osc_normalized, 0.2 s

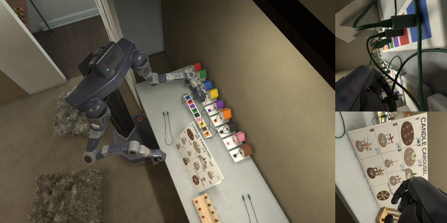R 496 -216 192, 55 -32 -77, 49 87 -1, 12, tips 18 28 106, 17 66 108, 6 44 74, -10 40 66, -21 39 59. L 509 452 57, 80 25 -55, -32 95 -2, 1, tips 17 -34 106, 18 -57 108, 6 -45 65, -10 -42 58, -21 -41 53. Base. Camera 743 -444 1607, -26 36 -89, 85 52 -3

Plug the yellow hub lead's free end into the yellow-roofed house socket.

[0.000, 0.000, 0.000, 0.000, 0.000, 0.000, 0.75, 0.000, 0.000, 0.000, 0.000, 0.000, 0.000, 0.000, 0.000, 0.000, 0.000, 0.000, 0.000, 0.000, 0.000, 0.000, -0.003, 0.003, -0.058, 0.000, 0.000, 0.000, 1.00, 0.000, 0.000, 0.000, 0.000, 0.000, 0.000, 0.000, 0.000, 0.000, 0.000, 0.000, 0.000, 0.000, 0.000, 0.000, 0.000, 0.000, 0.000]
